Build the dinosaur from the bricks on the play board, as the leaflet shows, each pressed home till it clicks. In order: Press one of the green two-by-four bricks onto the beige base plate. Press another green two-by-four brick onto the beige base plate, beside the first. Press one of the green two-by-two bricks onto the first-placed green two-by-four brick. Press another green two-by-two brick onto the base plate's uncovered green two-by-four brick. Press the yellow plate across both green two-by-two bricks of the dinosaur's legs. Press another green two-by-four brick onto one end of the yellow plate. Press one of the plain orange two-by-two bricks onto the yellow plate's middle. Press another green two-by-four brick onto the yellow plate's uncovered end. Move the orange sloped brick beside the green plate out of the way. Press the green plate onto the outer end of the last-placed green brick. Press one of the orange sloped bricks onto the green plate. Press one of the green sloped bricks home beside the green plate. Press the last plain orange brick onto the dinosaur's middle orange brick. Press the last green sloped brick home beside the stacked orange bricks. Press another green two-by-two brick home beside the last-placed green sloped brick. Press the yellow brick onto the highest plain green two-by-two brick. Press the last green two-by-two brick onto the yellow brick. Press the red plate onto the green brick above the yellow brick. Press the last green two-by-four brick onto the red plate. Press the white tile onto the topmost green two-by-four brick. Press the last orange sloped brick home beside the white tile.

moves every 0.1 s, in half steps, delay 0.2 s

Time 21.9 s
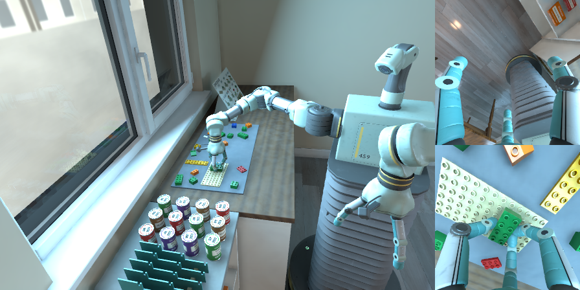C531 R490698534498600492526508596025t500472646i508514641m492514641e553620566 L587626358501600500411500545142t500582647i571459647m429459647e657574363

Rt500493500m477506503
Rt500496500i517504502m483504502
Ri509502501
Rt500501500i502500500m498500500
R502496501
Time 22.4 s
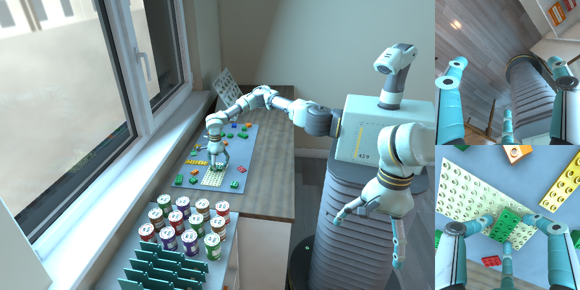C531 R490696534498600493526507596060t500463647i534519647m466519647e553619566 L587625358501600500411500545142t500582647i571459647m429459647e657574363

R502482504500502500500i499500500m501500500
R501462514500510500500m502500501
R501436540501532498500i498500500m504500500
R503420572503556497500t500496500i501501500m500501500e524470512
R501430609504588495500
R500452639505610494500
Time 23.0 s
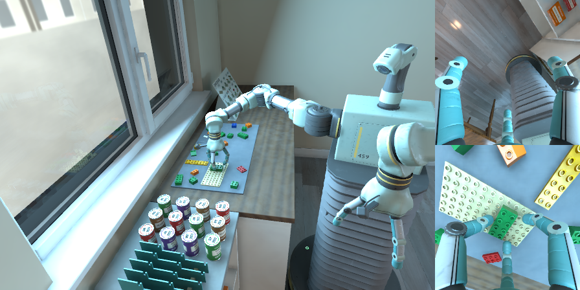C531 R490693536498600493531507595060t500464647i533519647m466519647e554616567 L587625358501600500411500545142t500582647i571459647m429459647e657574363

R500474658506626492500
R499490662506628492500e507508504
R500502642507614495500
R503516613505590497500
R503528575506558499500
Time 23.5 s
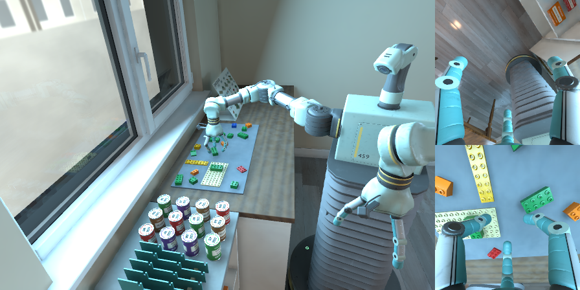C531 R489684560499600497583502556064t500460647i534520647m465520647e559613569 L587625358501600500411500545142t500582647i571459647m429459647e657574363

R503534541503532500500
R503528518
hold
R503506503502502501500
hold
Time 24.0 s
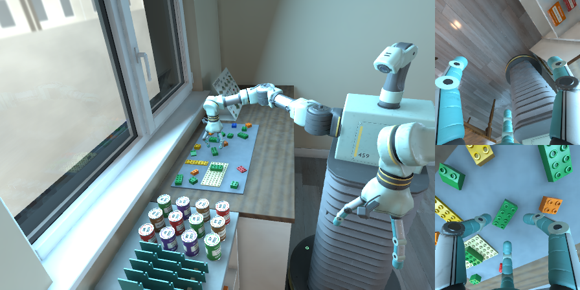C531 R489689575500600499598500518064t500460647i535520647m465520647e558617569 L587625358501600500411500545142t500582647i571459647m429459647e657574362

hold
hold
hold
R499510502500498500500
R497522503
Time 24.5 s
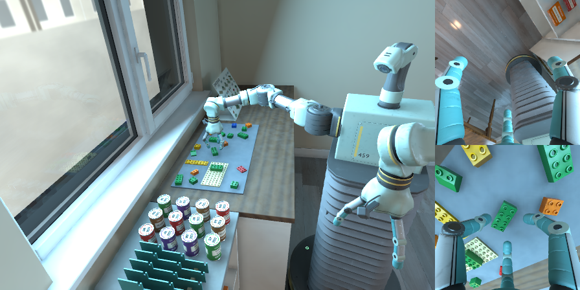C531 R489690575500600500599500517064t500460647i535520647m465520647e558618569 L587625358501600500411500545142t500582647i571459647m429459647e657574362

R497534503500496500500
R499538502
R500532500
R503524500
hold
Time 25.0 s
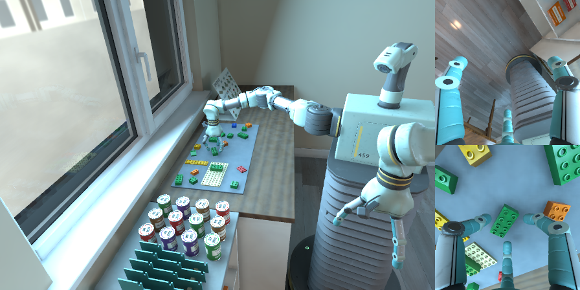C531 R488695576500600500598500518064t500460647i535520647m465520647e557621568 L587625358501600500411500545142t500582647i571459647m429459647e657574362

R503506500
hold
Rt500504500i496498500m504498500
Rt500512500i489494500m511494500
Rt500512500
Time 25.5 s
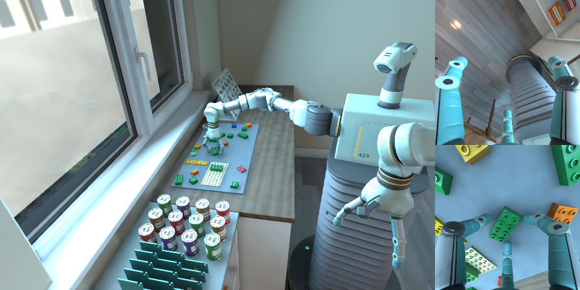C531 R488698575500600500598500519064t500460647i534519647m465520647e557623568 L587625358501600500411500545142t500582647i571459647m429459647e657574362

Rt500512500i489494500m511494500
Rt500505499i494496498m506496498
Rt500514494i484490492m516489492
Rt500523488i475483484m526483484
Rt500526486i477483484m523483484
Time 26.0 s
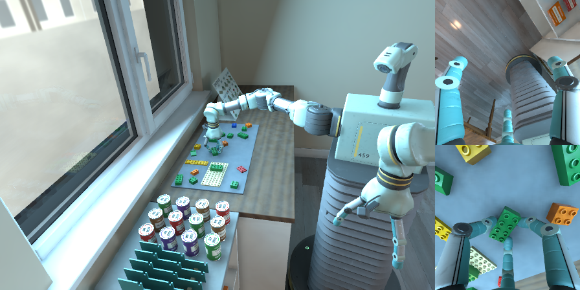C531 R488698575500600500598500519039t500471647i522514646m478514646e557623568 L587625358501600500411500545142t500582647i571459647m429459647e657574362

Rt500530485i485482489m515482489
Rt500528488i487484490m513484490
hold
Rm513484489
hold
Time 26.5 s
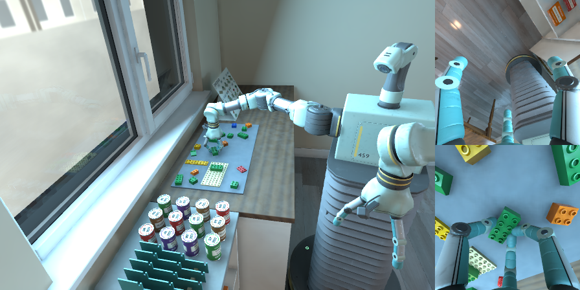C531 R488698575500600500598500519022t500471646i507513640m493513640e557623568 L587625358501600500411500545142t500582647i571459647m429459647e657574362

hold
R502480494500496500500
R501462480499488502500e500484503
R500436446497470500500e505466504
R497420409496450502500e500456503
R494426374496428502500e491456495
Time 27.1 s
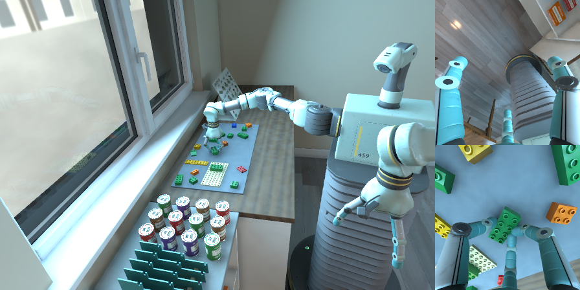C531 R488696575500600500598500520022t500472646i506513640m494513640e557621568 L587625358501600500411500545142t500582647i571459647m429459647e657574362

R493446350496414502500e478462489
R493470334495406503500e469482485
R493486329495402503500
R494496330495402503500
R495502336496406505500
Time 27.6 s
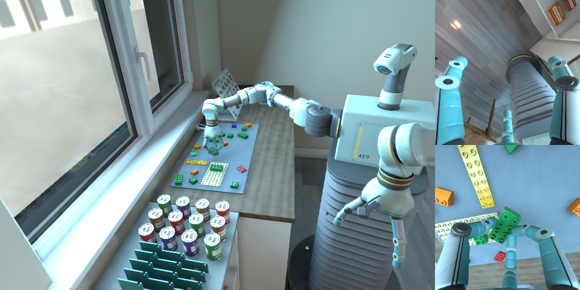C531 R487685553499600498581502559022t500472646i506513640m494513640e556614568 L587625358501600500411500545142t500582647i571459647m429459647e657574363

R499520359496420505500e441512468
R500540389496436505500
R501550429
R500550462496478502500
R500534484
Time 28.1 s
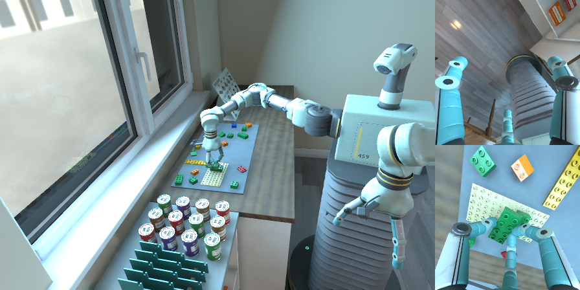C531 R486686526499600496539504592022t500472646i506513640m494513640e546614562 L587625358501600500411500545142t500582647i571459647m429459647e657574363

hold
hold
hold
hold
hold
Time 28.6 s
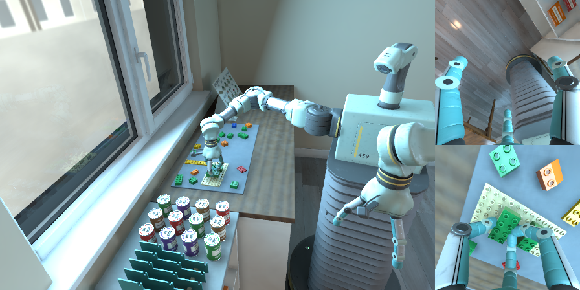C531 R485694519499600494526507596022t500472646i506513640m494513640e543617561 L587625358501600500411500545142t500582647i571459647m429459647e657574362

hold
R504500501500500503500
R506502502499500504500
R506504502
R506506502499500504500
R504508501
R503510500
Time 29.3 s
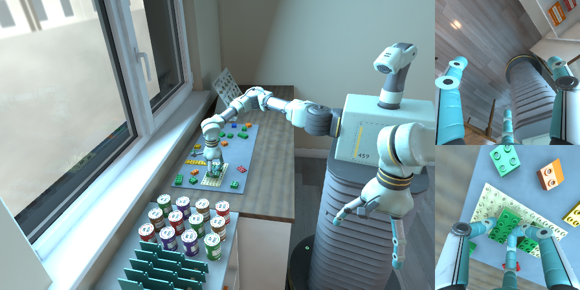C531 R485695519497600493526507596022t500471646i506513640m494513640e544618561 L587625358501600500411500545142t500582647i571459647m429459647e657574362

R503510500
R503510500
R502512501
R502516501
R502520501
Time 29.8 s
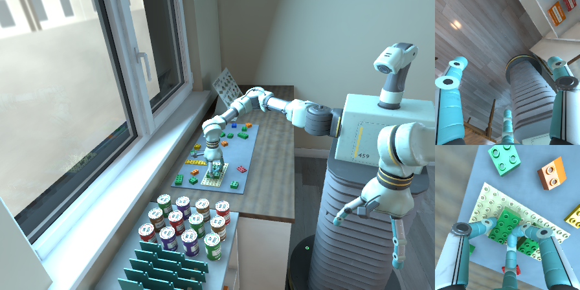C531 R486696519496600493526508596022t500472646i506513640m494513640e544619561 L587625358501600500411500545142t500582647i571459647m429459647e657574363

R502524501
R502526501
R502528501
hold
hold
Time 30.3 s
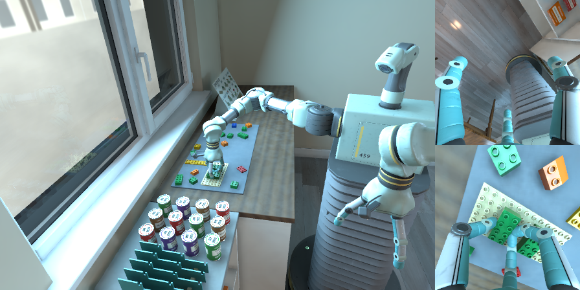C531 R486697519495600493526508596022t500472646i506513640m494513640e544619561 L587625358500600500411500545142t500582647i571459647m429459647e657574363

hold
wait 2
R503510503t500514495i493492495m507492495
R503500503t500499500i499500500m501500500e498506499
R503496503t500498500i501500500m499500500e498502499
R503490503t500499500
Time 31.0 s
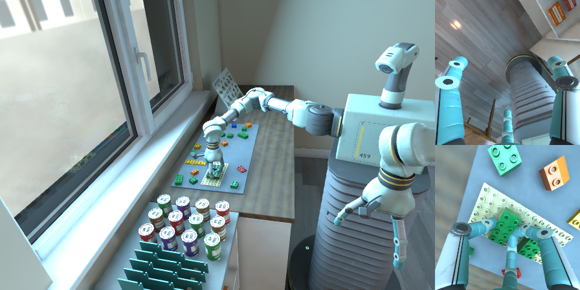C531 R486698519495600492526509596023t500472646i506514640m494514640e544620561 L587625358500600500411500545142t500582647i571459647m429459647e657574363

Rt500499500i501500500m499500500
Rt500498500i502501500m498501500
Rt500491500i515505503m485505503
Rt500490501i521504505m481504505
Rt500496501i518502505m482502505
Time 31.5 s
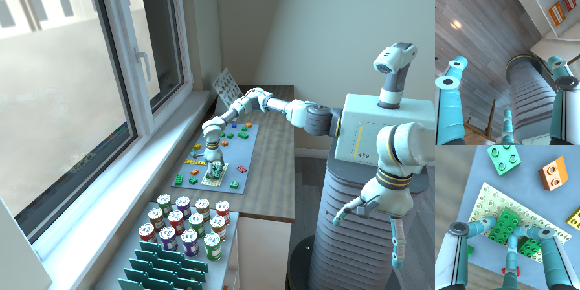C531 R486697519496600493526508596029t500468646i509516641m492516641e544619561 L587625358501600500411500545142t500582647i571459647m429459647e657573362

Rt500502500m489500503
Ri505500501m493500502
R503496500m493500502
R503480500m492501501
R497462497500502500500t500503500i499498500m496499501
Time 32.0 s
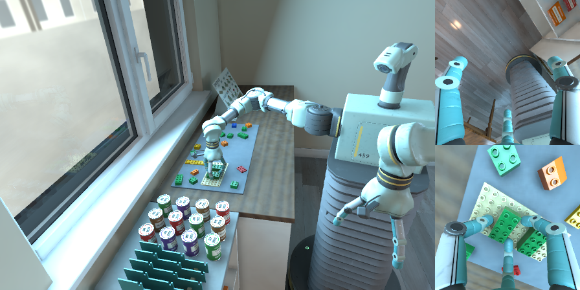C531 R486696519496600493526508596053t500464646i530518646m474517646e544619561 L587625358501600500411500545142t500582647i571459647m429459647e657573362

R475442493501514498500t500504499i494496499m506496499
R446432484504532495500t500512497i485491495m518490494
R406444472505554494500t500501500i500500501m501500500e415488433
R375464463508572491500e388500403
R372486460509574492500t500495502m492505503
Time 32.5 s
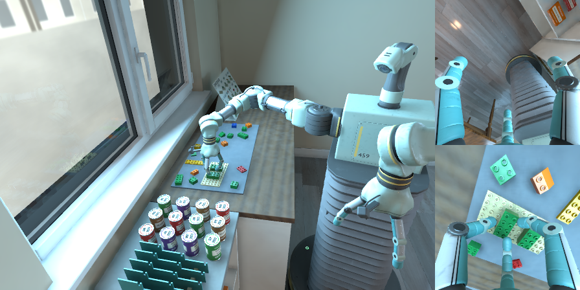C531 R481689518497600494534506594035t500472645i521513644m479511644e542616560 L587625358501600500411500545142t500582647i571459647m429459647e657573362

R389498466508564494500
R428512477505544497500
R460520488
R485520496502512501500
hold
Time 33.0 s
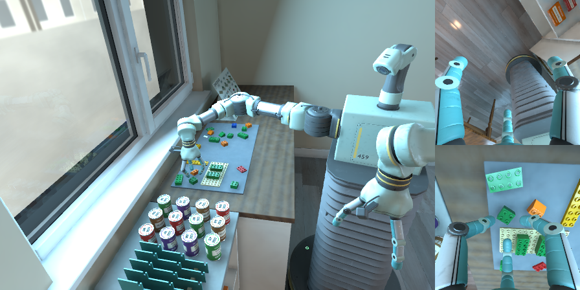C531 R461688511501600499568500573050t500467647i528516647m471516647e524616543 L587626358501600500411500545142t500582647i571459647m429459647e657574363

hold
hold
hold
hold
hold
R506508499500502500500
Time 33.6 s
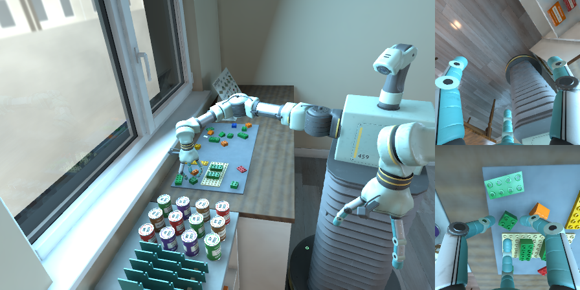C531 R459690511500600500571500571050t500467647i528516647m471516647e522617541 L587625358501600500411500545142t500582647i571459647m429459647e657574363

R505520497500506500500
R505534497
R504538498
R503534500
R503524500
R502514501
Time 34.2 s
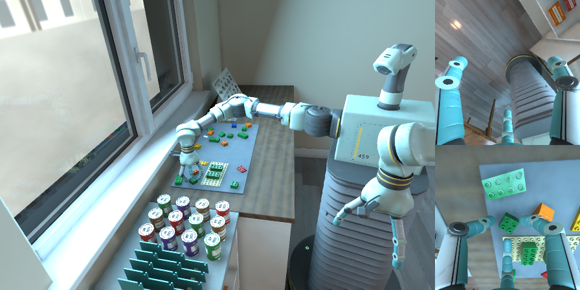C531 R460693511500600500572500569050t500467647i528517647m471516647e522618540 L587625358501600500411500545142t500582647i571459647m429459647e657574363

hold
hold
Rt500504500i496497500m504498500
Rt500512500i489494500m511494500
Rt500505500i497498499m503498500
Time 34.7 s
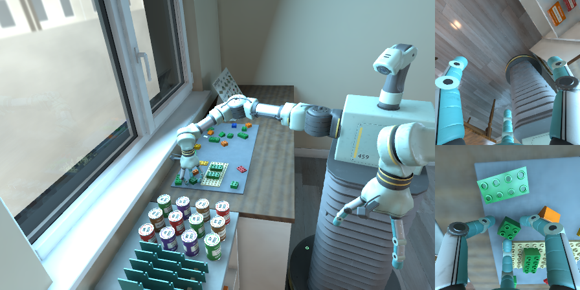C531 R459698511500600500573500569050t500467647i528517647m471516647e521618539 L587625358501600500411500545142t500582647i571459647m429459647e657574363

Rt500508497i489494495m510494496
Rt500514493i479488489m520489489
Rt500522489i470483482m530484482
Rt500520489i470485481m530485481
Rt500519491m530486482
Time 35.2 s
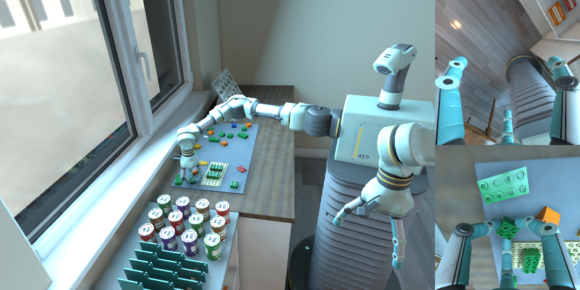C531 R459698511500600500573500569030t500479644i521510645m478510645e521618539 L587625358501600500411500545142t500582647i571459647m429459647e657574363

R504496501
hold
hold
hold
R509482505500506500500
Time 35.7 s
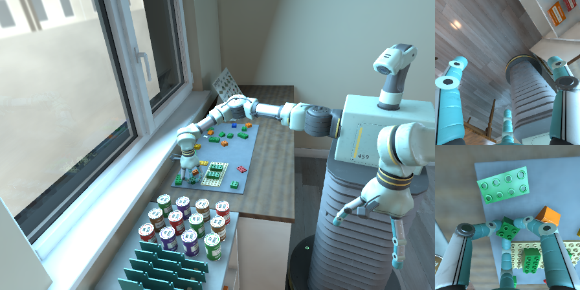C531 R460698510500600500573500569027t500480644i520509645m479509645e521618539 L587625358501600500411500545142t500582647i571459647m429459647e657574363

R517466511500514500500
R540442527500536500500e534496543
R561426545500560500500e556494567
R589432565498586499500e581496587
R606450579500606497500e592498590
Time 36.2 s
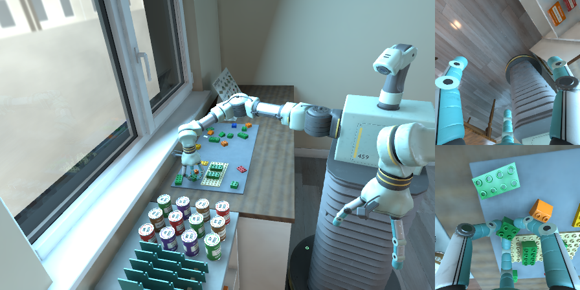C531 R462693512500600500579500562027t500480644i520509645m479509645e523617542 L587626358501600500411500545142t500582647i571459647m429459647e657574363

R617472585500614497500e601506588
R613486582501614496500i470487482m530487482e605512580
R598496570501596496500e589520562
R578504553501576496500e571518545
R550514533500548497500
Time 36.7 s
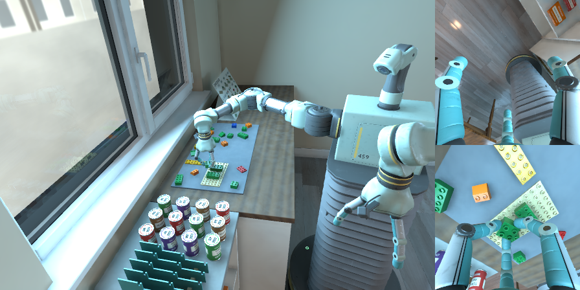C531 R481686527501600499600499500027t500481644i520510645m479510645e541617559 L587625358501600500411500545142t500582647i571459647m429459647e657574363

R527520517
R512518507
hold
hold
Ri469486481m531488482
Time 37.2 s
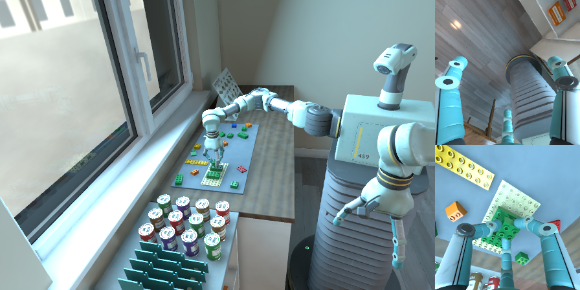C531 R489689532502600499596497473027t500481644i520510645m479510645e550621565 L587625358501600500411500545142t500582647i571459647m429459647e657574363

hold
hold
hold
R502500501
R502502504500498500500
R502504504
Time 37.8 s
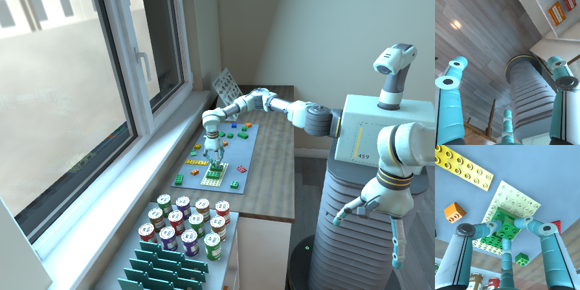C531 R489689532502600499596497473027t500481644i520510645m479510645e550621565 L587625358501600500411500545142t500582647i571459647m429459647e657574363

R503506503
R503508500
R503510500
R503512500t500517491i468487480
R502512501
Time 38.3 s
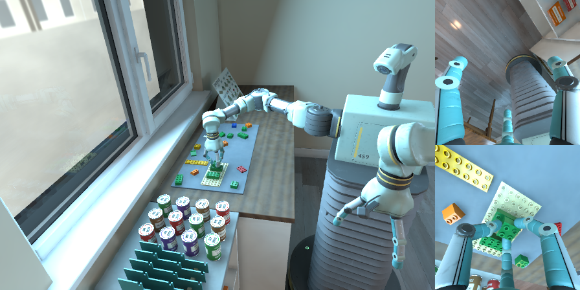C531 R489691533503600499596497474027t500481644i520510645m479510645e550621565 L587625358501600500411500545142t500582647i571459647m429459647e657574363

R502516501
R502520501
hold
Rt500518491i471485482m529485483
hold
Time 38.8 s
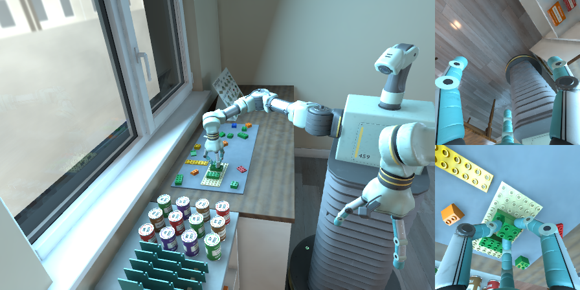C531 R489692533502600499596498474027t500481644i520510645m479510645e550622565 L587625358500600500411500545142t500582647i571459647m429459647e657574363

hold
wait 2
R504502501
R504488501
R504484501
R503484500
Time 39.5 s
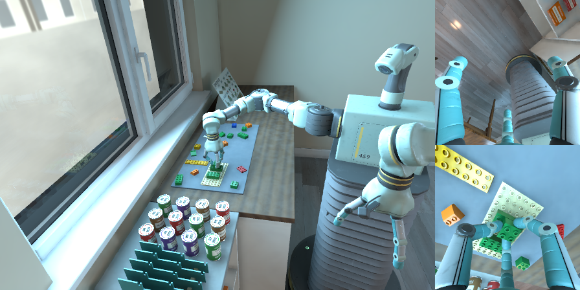C531 R489692533502600499596498474026t500483643i520509645m479509645e550622565 L587625358500600500411500545142t500582647i571459647m429459647e656574363

R504484498500502500500
R504490498
R504498498
R503506500e497510497
Re497512497
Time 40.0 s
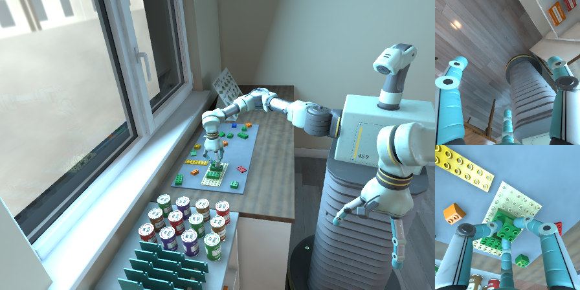C531 R489690533502600499596497473026t500482643i520509645m479509645e550621565 L587625358501600500411500545142t500582647i571459647m429459647e657574363

R502504501
hold
hold
hold
hold
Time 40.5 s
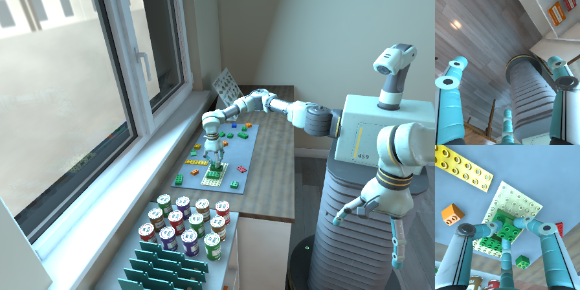C531 R489692533503600499596497473026t500482643i520509645m479509645e550622565 L587625358501600500411500545142t500582647i571459647m429459647e657574363

hold
R502498501
R502500501
hold
R503500500
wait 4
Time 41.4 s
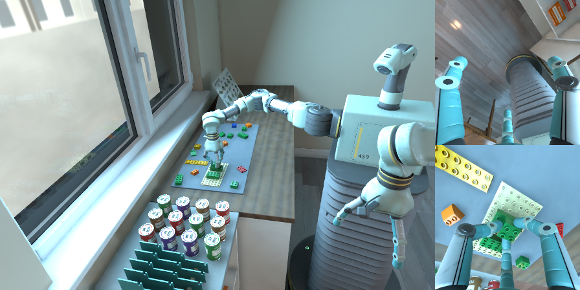C531 R489692533502600499596497473026t500483643i520509645m479509645e550622565 L587625358501600500411500545142t500582647i571459647m429459647e657574363

hold
R503494500
R503490500
R500490500
hold
R500500500
R502506501
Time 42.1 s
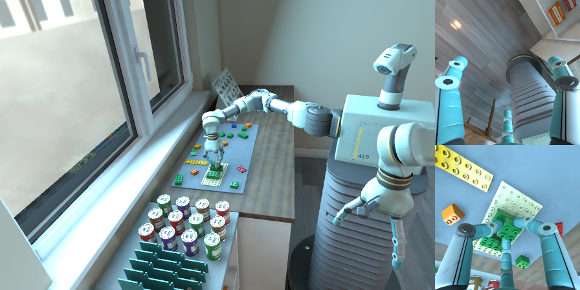C531 R489691533503600499596497473026t500482643i520509645m479509645e550622565 L587625358501600500411500545142t500582647i571459647m429459647e657574363

hold
hold
hold
hold
hold
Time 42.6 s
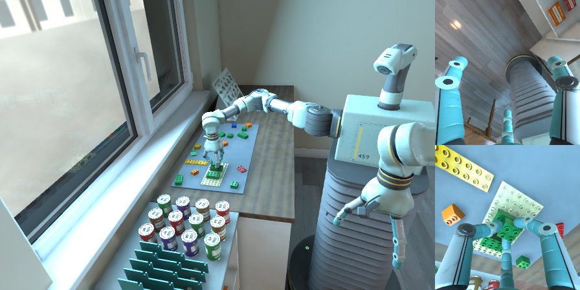C531 R489692532502600499596497473026t500483643i520509645m479510645e550622564 L587625358501600500411500545142t500582647i571459647m429459647e657574363

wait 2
R502496501
R502492501m530485481
R502490501500502500500
R500492503
R502498501
R503504503
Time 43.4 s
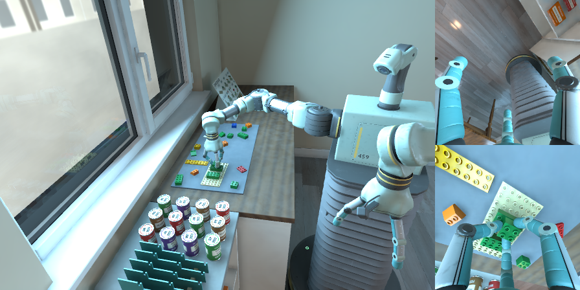C531 R488691533503600499596497473026t500482643i520509645m479509645e550622564 L587625358501600500411500545142t500582647i571459647m429459647e657574363

hold
R502504501
hold
hold
hold
hold
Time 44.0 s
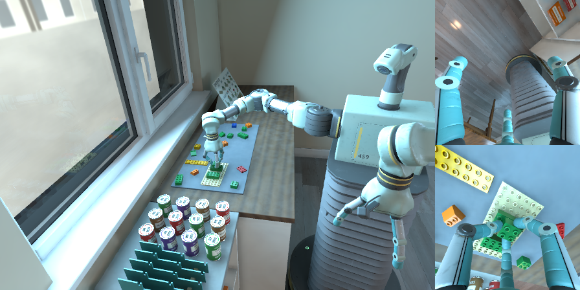C531 R488692533503600499596497472026t500483643i520509645m479509645e550622564 L587625358501600500411500545142t500582647i571459647m429459647e657574363

hold
R502504501
R502508501
R502514501
R502516501
R503516503
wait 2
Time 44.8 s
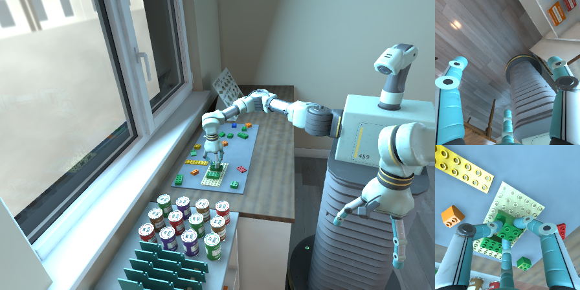C531 R488693533502600499596497472026t500483643i520509645m479510645e549622564 L587625358500600500411500545142t500582647i571459647m429459647e657574363

Rt500516492m529485482
hold
hold
R504516501
R504520501
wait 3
